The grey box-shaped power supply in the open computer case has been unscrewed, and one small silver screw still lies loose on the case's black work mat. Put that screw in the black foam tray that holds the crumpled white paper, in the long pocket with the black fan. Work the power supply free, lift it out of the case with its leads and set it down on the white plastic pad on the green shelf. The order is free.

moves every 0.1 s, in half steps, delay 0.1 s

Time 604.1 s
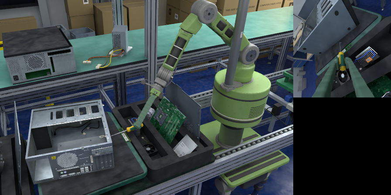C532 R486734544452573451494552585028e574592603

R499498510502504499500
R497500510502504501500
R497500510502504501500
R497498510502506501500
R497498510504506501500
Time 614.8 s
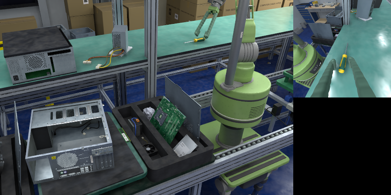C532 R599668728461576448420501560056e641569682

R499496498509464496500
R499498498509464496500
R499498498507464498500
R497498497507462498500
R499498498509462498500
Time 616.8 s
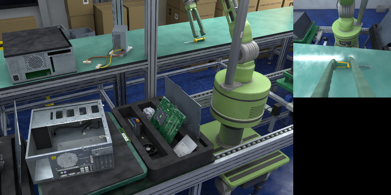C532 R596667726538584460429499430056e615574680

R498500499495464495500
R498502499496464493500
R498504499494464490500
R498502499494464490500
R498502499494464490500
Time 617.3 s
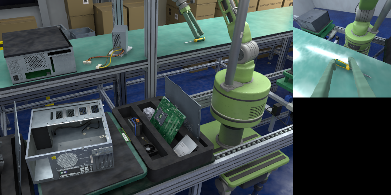C532 R596668726555579473457499410056e609575677

R498502499497464489500
R498502499497464487500
R498502499497464487500
R498502501499464487500
R498502501499466487500
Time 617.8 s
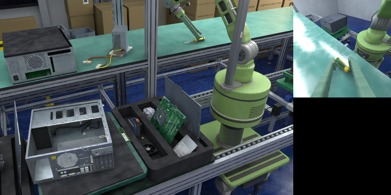C532 R595668726570571492490499401056e603574671

R498502499500466485500
R498502501502466486500
R496502501502466484500
R496502501504466485500
R496502501504466485500
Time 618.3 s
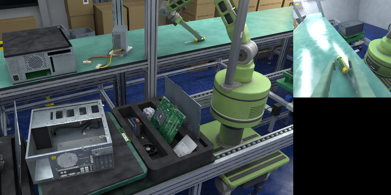C532 R594669726578560517522499402056e600573664

R498500499504466486500
R498500501503470488500
R498502501504478491500
R498502499503486495500
hold
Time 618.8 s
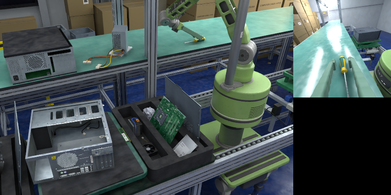C532 R593669726577550540547499412056e599571657

hold
hold
hold
hold
R500504500500500500488
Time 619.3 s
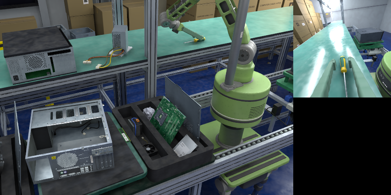C532 R593669726576550541548499412056e599571657

R499510498
R497516495502500499500
R496520493
R496518493
R497514495
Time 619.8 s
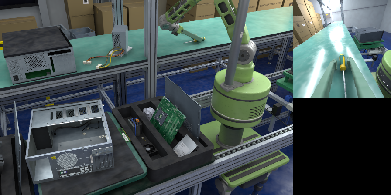C532 R593673725577548542548500412044e597573657

R499508498500500500500
hold
hold
R502498501500500500460
R500500500500500500460
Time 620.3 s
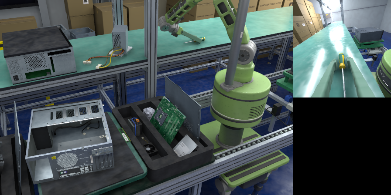C532 R593674724577548542548500412044e596573657

R500500500500500500460
hold
R500500500500500500460
hold
hold
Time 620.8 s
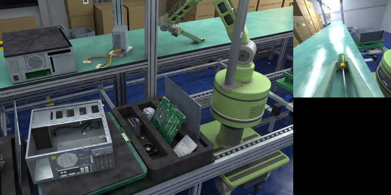C532 R593674724577548542548500412026e596573657

hold
hold
hold
hold
hold
R500488500
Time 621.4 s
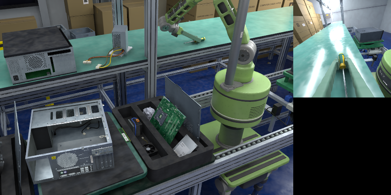C532 R593674724577548542548500412025e596573657

R500476500
R500464500
R500460500
R500472500
hold
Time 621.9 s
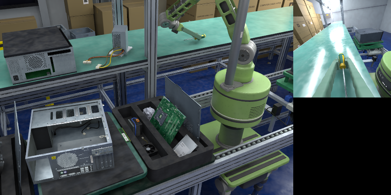C532 R592667724577549542548500412025e600570655

hold
hold
hold
R504498486502500501500
R510496472501502502500
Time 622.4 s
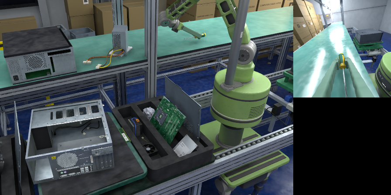C532 R593666724577548542548500412025e600570655

R519494443503502505500
R525494420504504507500
R526494401504506507500
R524498393504510509500
R519500391502512509500
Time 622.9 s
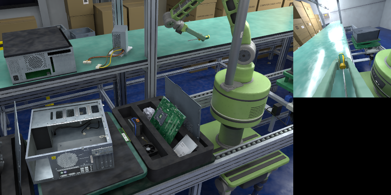C532 R598665704575551543546507412025e610563644

R513502390500514506500
R503504389498518506500
R495504387498520506500
R482502388498522506500
R475502390497524505500
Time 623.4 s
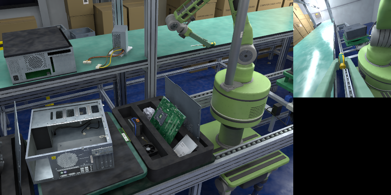C532 R600666675576555535535511407025e613562636

R467502392495526505500
R460502394497526505500
R454500395497526503500
R449500397495526503500
R444502400493526502500
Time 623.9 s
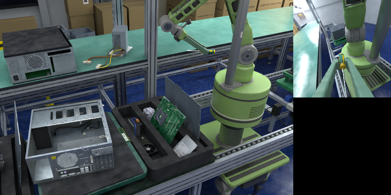C532 R590666646579559518514511402025e605565631

R441502402493526502500
R437502403493526502500
R436502404493526502500
R434502406492526500500
R431504407492526500500
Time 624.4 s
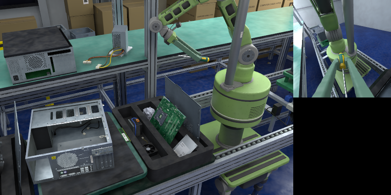C532 R575666619579561497492506401025e593572628

R427506410494526500500
R427508410494524500500
R426510412491524502500
R426512414491526502500
R423516415492526500500
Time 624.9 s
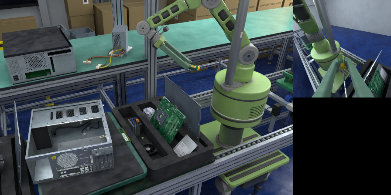C532 R556668595577560478471501404025e580582624

R423520415492526500500
R421522415492526500500
R423524417491526502500
R423528417491526502500
R424532420492526500500
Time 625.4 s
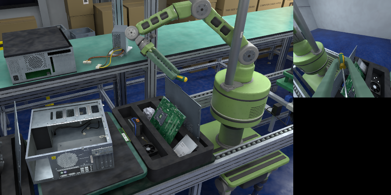C532 R536673572570558458451496413025e567595620

R424536420492528500500
R426540420493528502500
R426544420493528502500
R428546421493526502500
R430550421494526500500
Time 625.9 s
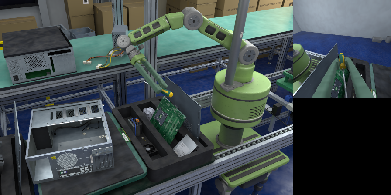C532 R517684550559555441433492426025e558610615

R432554422494528500500
R434558422493528502500
R436558423495526503500
R440562422496526501500
R442566423496526501500
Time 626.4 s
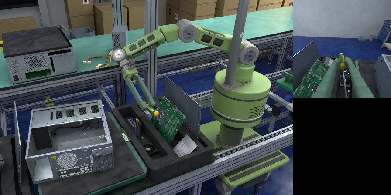C532 R500698529545552427419489443025e552626609

R443568425495526503500
R447570426495526503500
R449572426496526501500
R451574427496526501500
R455574428497526503500
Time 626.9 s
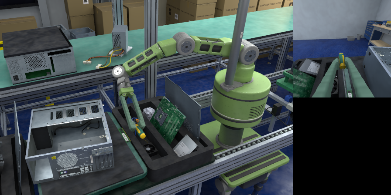C532 R487717509528549418408488462025e550642602

R462570432497524503500
R468556448498520501500
R476540465498514499500
R488520482498508501500
R495506495
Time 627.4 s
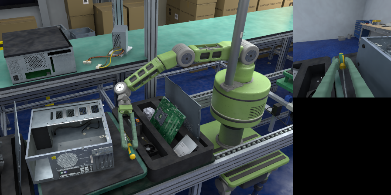C532 R480731494515548413404487477025e550652596

R498500501500502500500
hold
R500500500
hold
hold
R501510498
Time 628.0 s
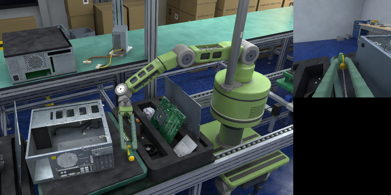C532 R479732494513548413403487478025e550651596

R501522496499500502500
R501532496
R501534496
R501526498
R501518498
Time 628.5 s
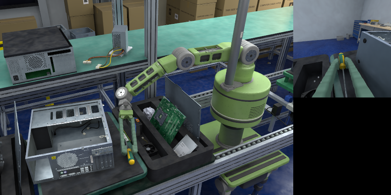C532 R480739493513548413403486478025e550657596

R500506500
hold
hold
R500504500500498500518
hold
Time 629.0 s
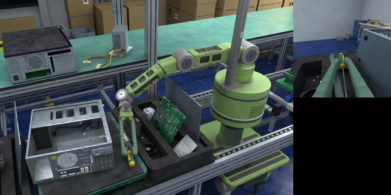C532 R480740493513547413403486478025e550659596

hold
hold
hold
hold
hold
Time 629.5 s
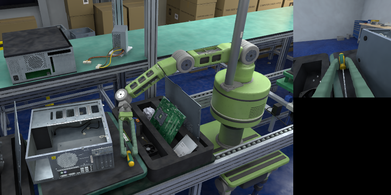C532 R479739493513547413404486478036e550659596

hold
hold
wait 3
R502498501
R501490502
R498474506502502501500
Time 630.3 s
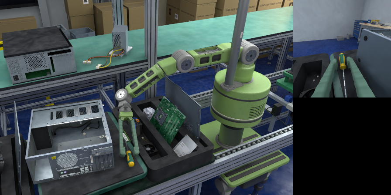C532 R480739493514547413404486477043e550658596

R496462515504504499500
R489460532511506499500
R484468552518510496477
R479476571524516494500
R474484582529520493500
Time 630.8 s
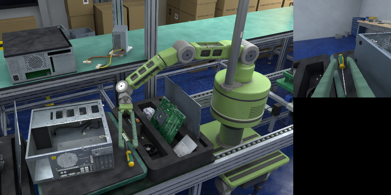C532 R477730502508555417402490483043e551638599

R471490587531520494500
R469494587531520494500
R467498586531520494500
R465502584533520494500
R461508583533522492500
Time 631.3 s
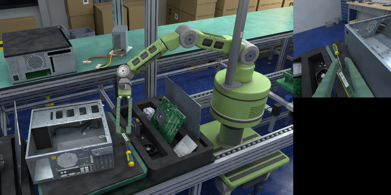C532 R468728526497575434400497501020e554624605

R458512582531522494500
R456518581531520494500
R457522577531520494500
R458522572531520494500
R462520564526518495500
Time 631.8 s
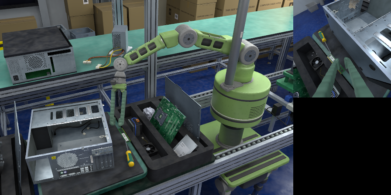C532 R457732548492590458402501520020e551630606

R471516546519514497500
R483512526513508499500
R493504511
hold
hold
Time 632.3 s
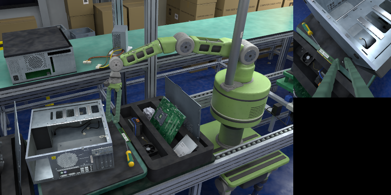C532 R451736557491595471404500529020e550637605

hold
hold
hold
R499506496498498499496
R496512493496494501500
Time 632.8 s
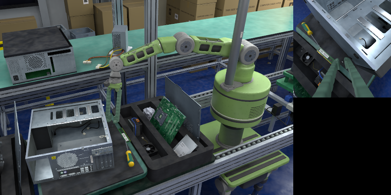C532 R451736556491595470404500528020e550638605

R494520492496492501500
R494522490496492501500
R496524493496494501500
R499520498
R500514500
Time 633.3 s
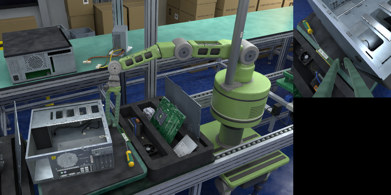C532 R450741554493594467403500522016e548645606

R500510500
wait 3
R500506500
R500508500500500500492
R500508500500500500492
R500508500500500500492
hold
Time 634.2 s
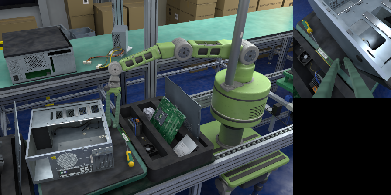C532 R450742554492594466403500523012e548645606

R498508499500500500488
hold
hold
hold
hold
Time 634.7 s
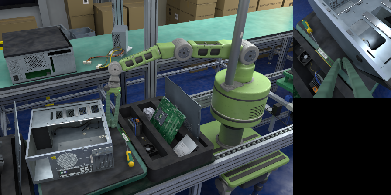C532 R450742554492594466403500523002e548646606

hold
R500510500
hold
hold
hold
R500506500500500500510
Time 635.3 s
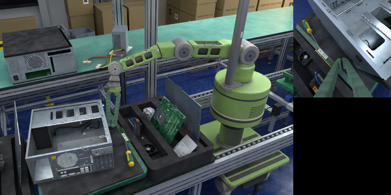C532 R450742554492594466403500523000e548645606

R500500500
hold
hold
hold
hold
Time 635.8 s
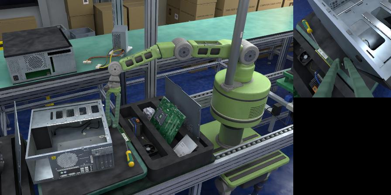C532 R450742554492594466403500523016e548645606

hold
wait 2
R500500494
R499500489
R498506491
R499510498
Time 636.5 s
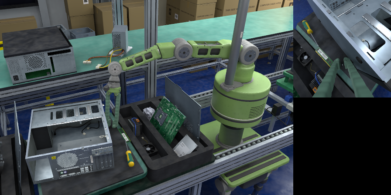C532 R450742553492594466403500523016e548647605

R500508500
hold
hold
R500508500501500498492
R500508500501500498492
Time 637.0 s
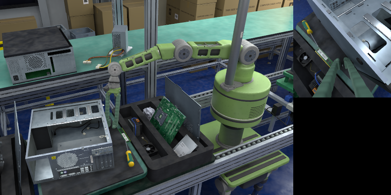C532 R450742553492594466403500523016e548648605

R500508500500500500492
hold
hold
R500508500500500500493
R501508498500500500492
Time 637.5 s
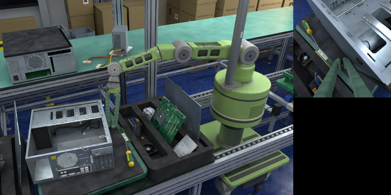C532 R449742553492594466403500523005e548648605

hold
hold
hold
hold
hold
